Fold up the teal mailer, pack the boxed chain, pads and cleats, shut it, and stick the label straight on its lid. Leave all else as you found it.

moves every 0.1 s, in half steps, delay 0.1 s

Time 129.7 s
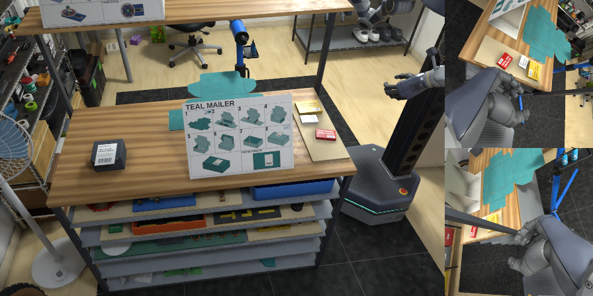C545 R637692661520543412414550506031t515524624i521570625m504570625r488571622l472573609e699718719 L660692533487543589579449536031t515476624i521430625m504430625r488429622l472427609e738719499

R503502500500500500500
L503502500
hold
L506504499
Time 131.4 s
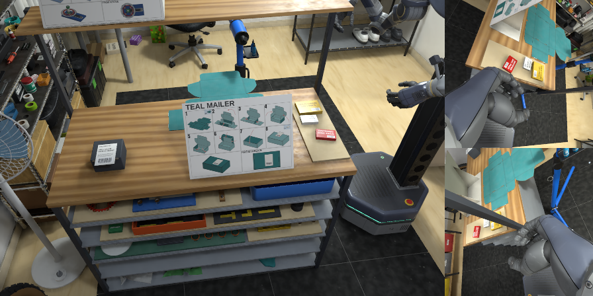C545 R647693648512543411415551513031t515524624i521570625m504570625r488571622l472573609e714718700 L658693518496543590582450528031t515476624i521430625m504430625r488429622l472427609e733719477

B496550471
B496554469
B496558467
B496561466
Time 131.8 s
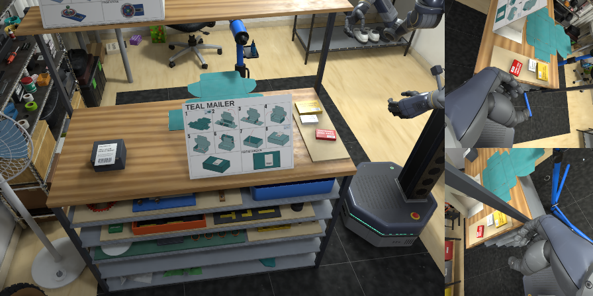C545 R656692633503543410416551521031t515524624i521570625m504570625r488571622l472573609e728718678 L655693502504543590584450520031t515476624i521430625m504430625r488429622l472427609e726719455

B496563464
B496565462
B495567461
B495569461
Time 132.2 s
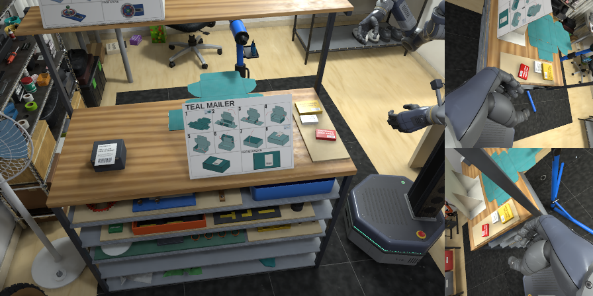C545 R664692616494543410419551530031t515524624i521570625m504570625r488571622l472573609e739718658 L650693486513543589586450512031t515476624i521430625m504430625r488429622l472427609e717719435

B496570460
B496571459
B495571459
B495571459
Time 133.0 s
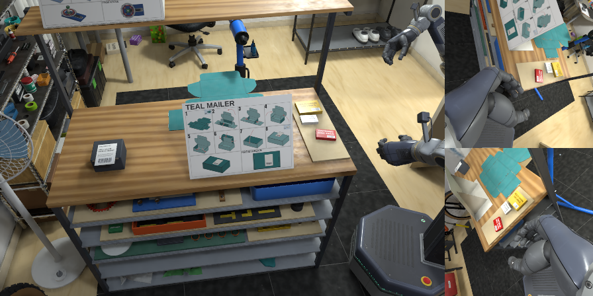C545 R676692571472543414429551549031t515524624i521570625m504570625r488571622l472573609e759718594 L631693449535543583586450490031t515476624i521430625m504430625r488429622l472427609e684719384

B496563464
B495561465
B495558467
B496555469
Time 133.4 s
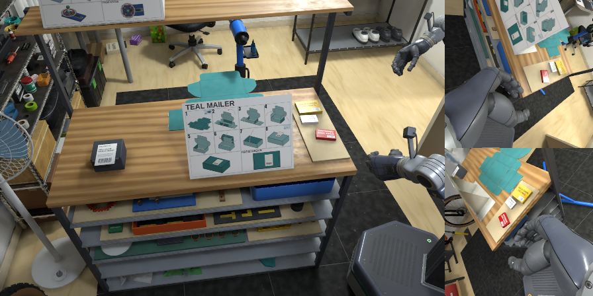C545 R678692549462543418435551557031t515524624i521570625m504570625r488571622l472573609e764718557 L618693433545543578584450480031t515476624i521430625m504430625r488429622l472427609e660719359

B497551471
B497547473
B497542475
B497538478
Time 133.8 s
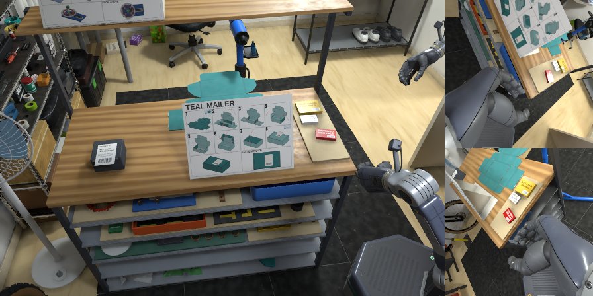C545 R678692534456543422440551562031t515524624i521570625m504570625r488571622l472573609e764718539 L609693423550543575582449474031t515476624i521430625m504430625r488429622l472427609e647719348

B497533481
B497528484
B498522487
B498517490
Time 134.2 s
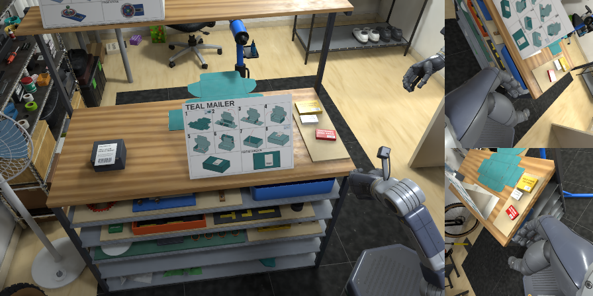C545 R677692524451543424443551565031t515524624i521570625m504570625r488571622l472573609e763718523 L602693417555543572581450469031t515476624i521430625m504430625r488429622l472427609e635719340

B499512493
B499507496
B500503498
B501504497
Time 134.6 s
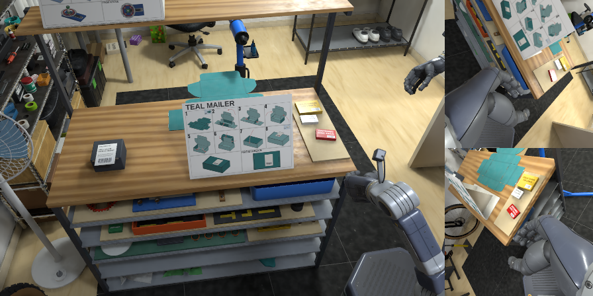C545 R677692521450543425445551566031t515524624i521570625m504570625r488571622l472573609e763718517 L600693415556543571580450468031t515476624i521430625m504430625r488429622l472427609e631719336

B503510494
B505516490
B507522487
B509528483
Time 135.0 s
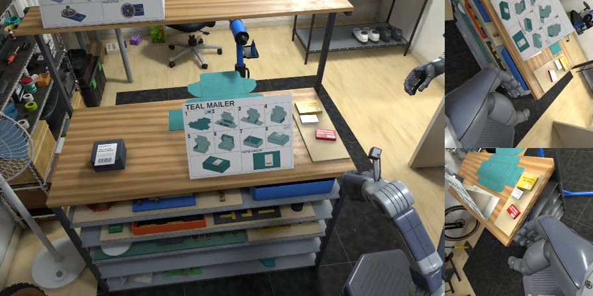C545 R676693519448543426446551567031t515524624i521570625m504570625r488571622l472573609e761718513 L597692416557544569579450466031t515476624i521430625m504430625r488429622l472427609e626719335

B510533480
B511537476
B513541473
B515546471
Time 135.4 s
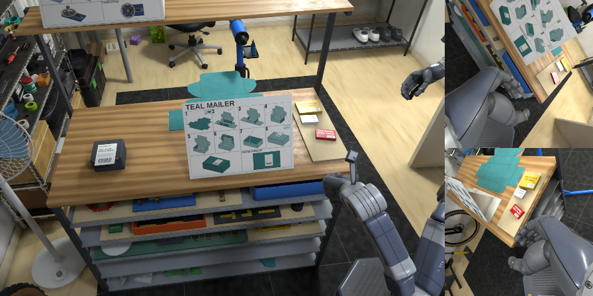C545 R669692512444543430451551571031t515524624i521570625m504570625r488571622l472573609e755718502 L584693413562543566577450461031t515476624i521430625m504430625r488429622l472427609e609719332

B516550469
B517554466
B518557463
B520561461
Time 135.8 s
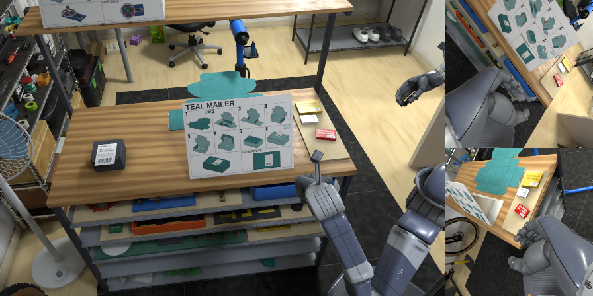C545 R658692500436543437459551576031t515524624i521570625m504570625r488571622l472573609e741718478 L562693412569543558572450452031t515476624i521430625m504430625r488429622l472427609e575719329

B521563460
B521565459
B522566458
B522568457
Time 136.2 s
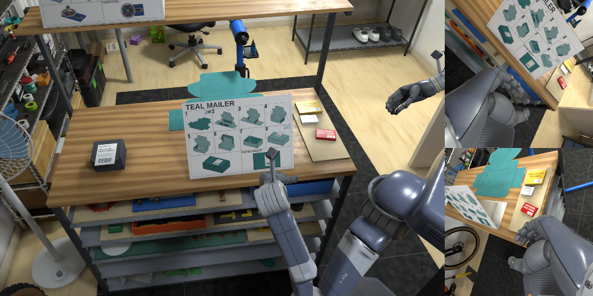C545 R646692491429543444468551580031t515524624i521570625m504570625r488571622l472573609e728718463 L541693414575543550566450445031t515476624i521430625m504430625r488429622l472427609e549719329

B523569456
B523569456
B523569456
B522568456
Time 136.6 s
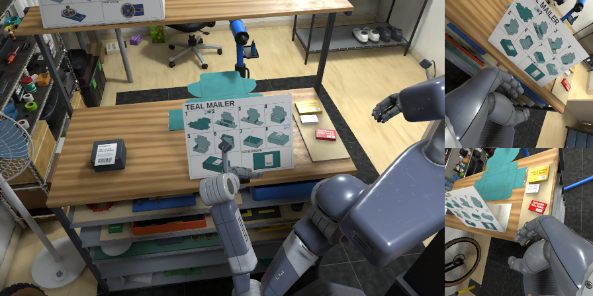C545 R630692480422543454479551584031t515524624i521570625m504570625r488571622l472573609e708718442 L515693419581543540558450436031t515476624i521430625m504430625r488429622l472427609e512719333

B522567457
B522566458
B521564459
B520562461
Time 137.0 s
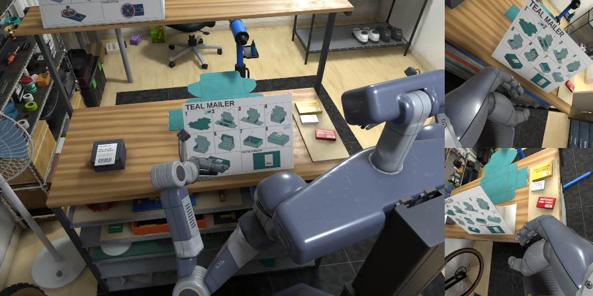C545 R613692473417543465490551586031t515524624i521570625m504570625r488571622l472573609e685718424 L491693427586543529549450429031t515476624i521430625m504430625r488429622l472427609e477719343

B519559463
B518556464
B517552466
B516548469
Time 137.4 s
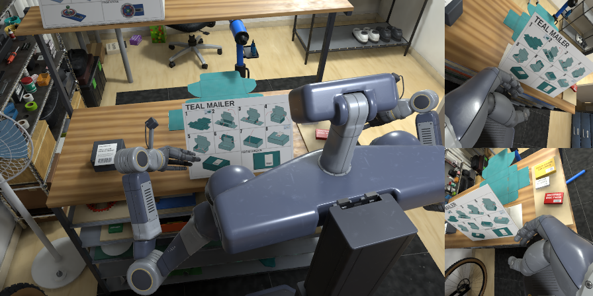C545 R596692468413543476501551586031t515524624i521570625m504570625r488571622l472573609e658718409 L469693438589543517540450423031t515476624i521430625m504430625r488429622l472427609e441719358

B514544472
B512540475
B510535478
B509530481
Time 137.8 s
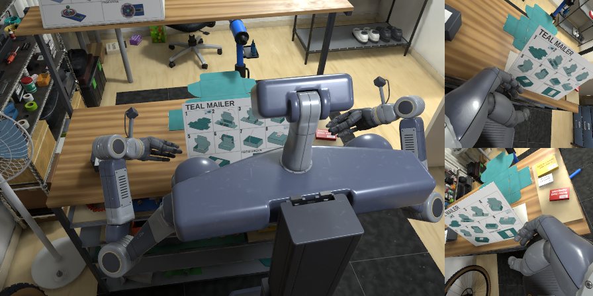C545 R585692466412543482508551586031t515524624i521570625m504570625r488571622l472573609e643718402 L456693446590543510534449421031t515476624i521430625m504430625r488429622l472427609e422719368

B508525485
B506519488
B504513492
B502508495
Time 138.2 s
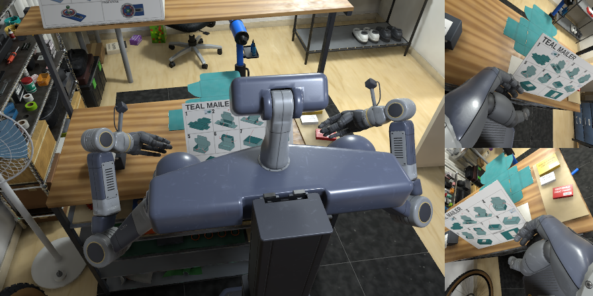C545 R579692466411544486511551586031t515524624i521570625m504570625r488571622l472573609e635718399 L450693450590543507530449419031t515476624i521430625m504430625r488429622l472427609e413719374

hold
hold
hold
hold
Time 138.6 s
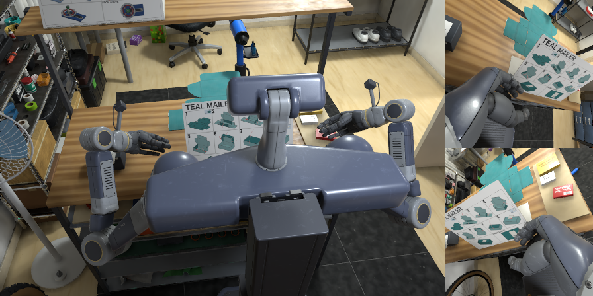C545 R580692465411543486511551586031t515524624i521570625m504570625r488571622l472573609e634718399 L450693450590543507530450419031t515476624i521430625m504430625r488429622l472427609e412719374

hold
hold
hold
hold
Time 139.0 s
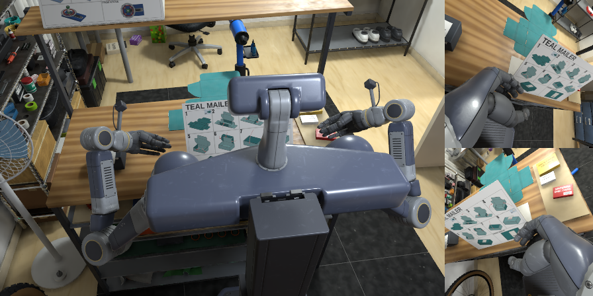C545 R580692465411543486511551586031t515524624i521570625m504570625r488571622l472573609e634718399 L450693450590543507530450419031t515476624i521430625m504430625r488429622l472427609e412719374

hold
R501506498 L501506498
R500518497e505510504 L500518497e495510503
R500532497e506524505 L500532497e493524502
R500544497e505534504 L500544497e493534502
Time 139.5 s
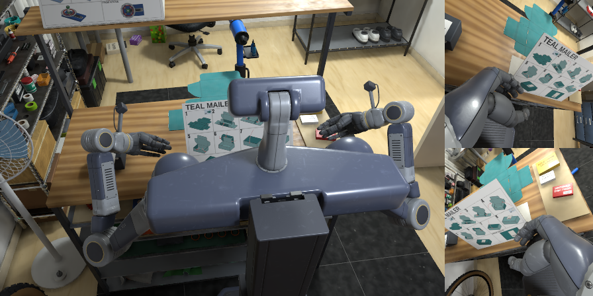C545 R580695465411543486511551585031t515524624i521570625m504570625r488571622l472573609e634719399 L450695450590543507530450419031t515476624i521430625m504430625r488429622l472427609e412721374

R501552498e502542501 L500552500e499542502
R501554498e499544502 L501554498e502544501
R500548497e503538503 L500548497e497538500
R500542497e506534505 L500542497e493534502
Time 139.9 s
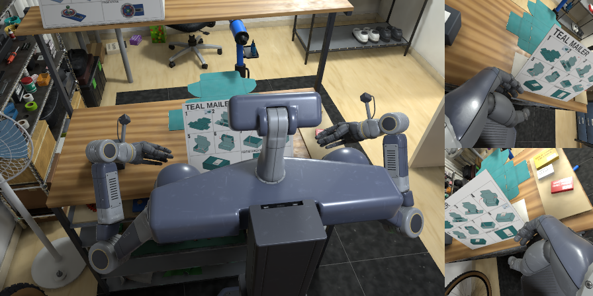C545 R580706465411543486511551585031t515524624i521570625m504570625r488571622l472573609e633730399 L450706450590543507530450419031t515476624i521430625m504430625r488429622l472427609e413731374

R500542497e505534504 L500542497e493534502
R501542498e505534504 L500542497e495534503
R501540498e506532505 L500540497e493532502
R501542498e506532505 L501542498e493532502
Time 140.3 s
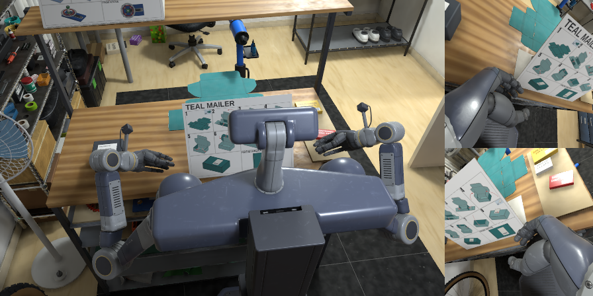C545 R580715465411543486511551586031t515524624i521570625m504570625r488571622l472573609e633739399 L450715450590543507530450419031t515476624i521430625m504430625r488429622l472427609e413740374

R498542499e506532505 L501542498e493532502
R498540499e506532505 L500540497e492532504
R500532497e512526507 L500532497e488526506
R501520498e512514507 L500520497e485514506
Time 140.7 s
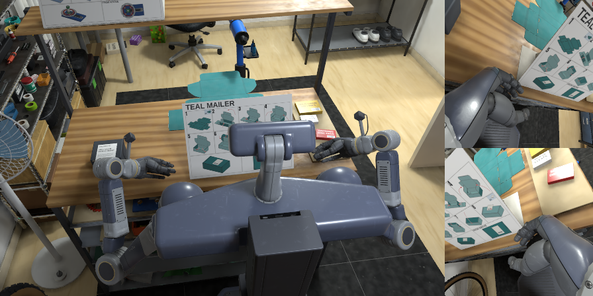C545 R579723465411543486511551585031t515524624i521570625m504570625r488571622l472573609e633748399 L450724450590543507530450419031t515476624i521430625m504430625r488429622l472427609e413749374

hold
hold
R501502496
hold
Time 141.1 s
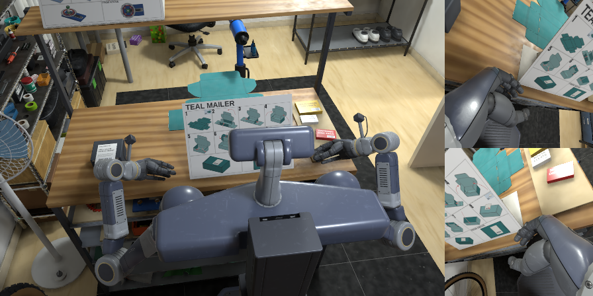C545 R580725465411543486511551586031t515524624i521570625m504570625r488571622l472573609e634750399 L450725450590543507530450419031t515476624i521430625m504430625r488429622l472427609e412751374

hold
R499502520 L499500520
R499500543 L496500543
R498500563 L492500563
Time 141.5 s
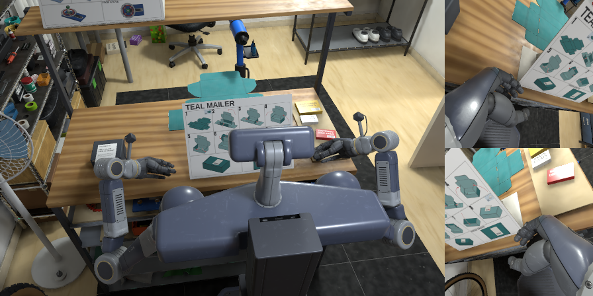C545 R580724468411543486511551586031t515524624i521570625m504570625r488571622l472573609e634750401 L450725453590543507530450419031t515476624i521430625m504430625r488429622l472427609e411751376

R498498576 L492498576
R497496583 L494496580e475462557
R496498581 L494496580e477462556
R492504579 L495504579e486470558
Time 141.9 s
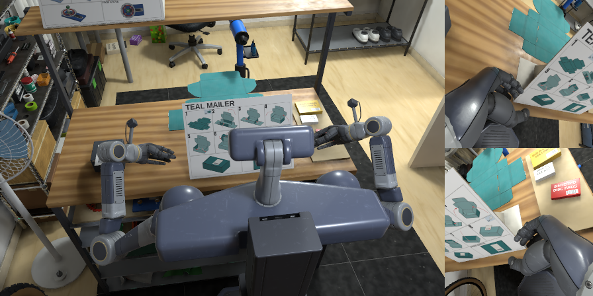C545 R579724485411543485511551585031t515524624i521570625m504570625r488571622l472573609e636744412 L448724470590543506530449419031t515476624i521430625m504430625r488429622l472427609e407745387

R488514575 L502514577e496480556
R476536561 L514534565e506496543
R469550542 L523550547e513512526
R479536519 L517538524
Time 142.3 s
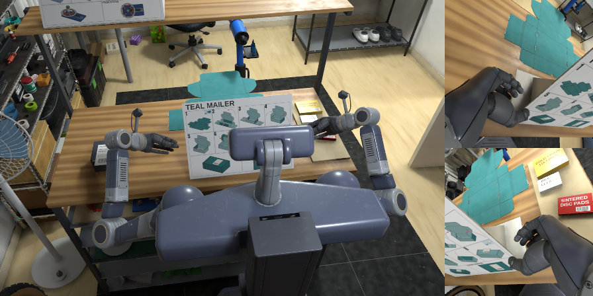C545 R575729501411543485511551585031t515524624i521570625m504570625r488571622l472573609e634741423 L450729486590543506530449419031t515476624i521430625m504430625r488429622l472427609e406742398

R493514502
L501502496
hold
hold
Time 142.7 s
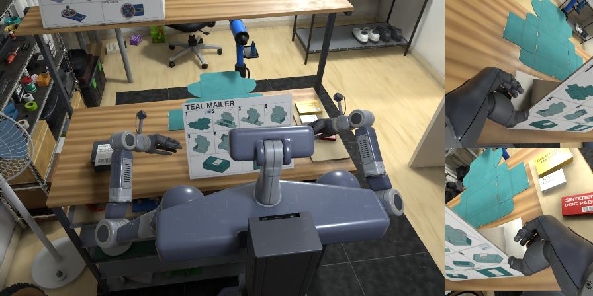C545 R573732502411543486511551586031t515524624i521570625m504570625r488571622l472573609e632743424 L451732488590543507530450419031t515476624i521430625m504430625r488429622l472427609e408744399

hold
hold
L500500500
hold
hold
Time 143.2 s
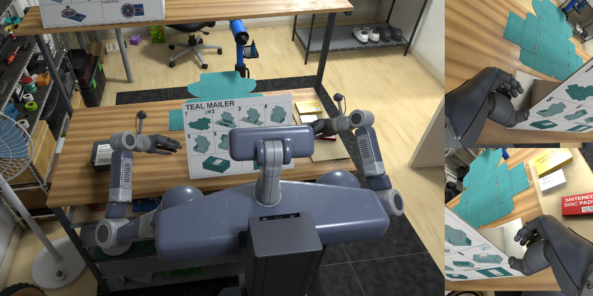C545 R573732502411543486511551585031t515524624i521570625m504570625r488571622l472573609e632743424 L451732489590543507530450419031t515476624i521430625m504430625r488429622l472427609e407744399

L500502497
hold
R490502497 L510502498
R469500493499500502500 L530502498
R458500492e498496512 L541502500498500499500
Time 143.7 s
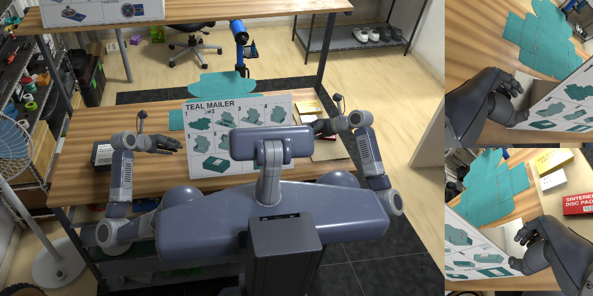C545 R571732502411543486511551585031t515524624i521570625m504570625r488571622l472573609e632743424 L453732489590543507530450419031t515476624i521430625m504430625r488429622l472427609e408744399

R459502493e498494512 L542500503
R462502493e497494513 L539500503
R462502493 L540502502
R469502493 L530502501
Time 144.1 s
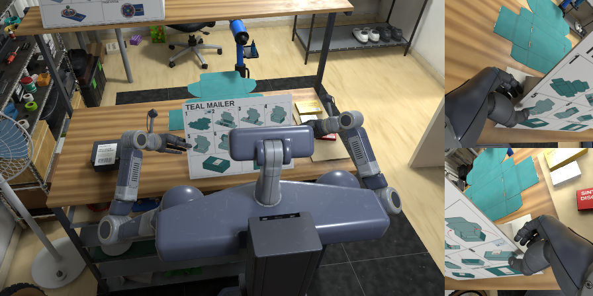C545 R562732501411543486511551585031t515524624i521570625m504570625r488571622l472573609e631744426 L462732489590543506530449420031t515476624i521430625m504430625r488429622l472427609e409744402

R485500496
L503502497
R501502498
hold
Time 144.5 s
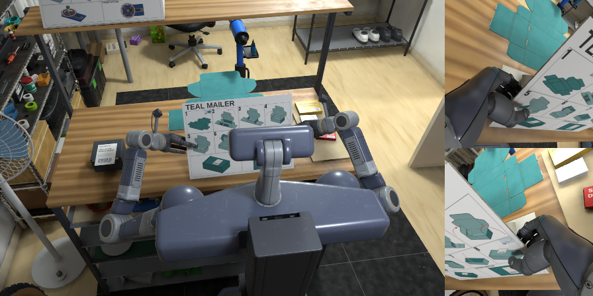C545 R559732500411543486511551585031t515524624i521570625m504570625r488571622l472573609e631744427 L465732490590543507530449420031t515476624i521430625m504430625r488429622l472427609e409745403

hold
Rt500504500i500496500m500496500r500495500l500496500 Lt500496500i500504500m500504500r500504500l500504500
Rt500505500i500495500m500495500l500495500 Lt500495500i500505500m500505500r500505500l500505500
Rt500505500i500495500m500495500r500495500l500495500 Lt500495500i500505500m500505500r500505500l500505500
Rt500505500i500495500m500495500r500495500l500495500 Lt500495500i500505500m500505500r500505500l500505500
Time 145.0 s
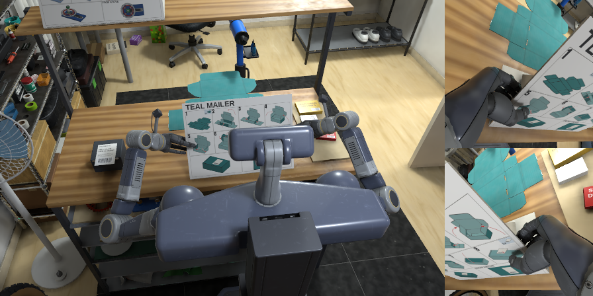C545 R559732501411543486511551585024t515528624i521566625m504566625r488566622l472569609e631744427 L465732490590543506530449420023t515472624i521434625m504434625r488433622l472431609e409745403

Rt500504500i500495500m500495500r500495500l500495500 Lt500496500i500505500m500505500r500505500l500505500
Rt500504500i500495500m500495500r500494500l500495500 Lt500496500i500505500m500505500r500505500l500505500
Rt500504500i500494500m500495500r500494500l500495500 Lt500496500i500506500m500505500r500505500l500505500
Rt500505500i500494500m500495500r500494500l500495500 Lt500495500i500506500m500505500r500505500l500505500
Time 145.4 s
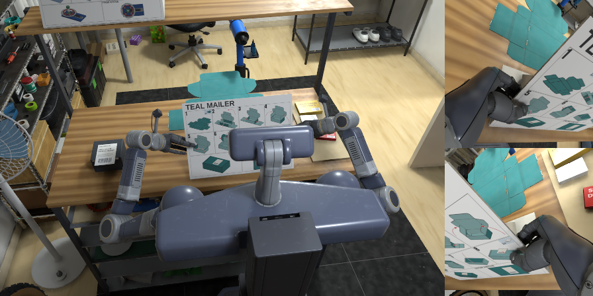C545 R559732501411543486511551585011t515533624i521560626m504559626r488559622l472562609e631744427 L465732490590543506530449420011t515467624i521440626m504441625r488440622l472438609e409745403

Rt500505500i500494500m500495500r500494500l500495500 Lt500495500i500506500m500505500r500505500l500505500
Rt500505500i500494500m500494500r500494500l500495500 Lt500495500i500506500m500505500r500505500l500505500
Rt500501500i500495500m500494500r500499499l500495500 Lt499500500i500505500m500505500r500505500l500505500
Rt501508497i500496498m500499499r500497499l500494500 Lt500495498i500503498m500501499r500502499l501506500
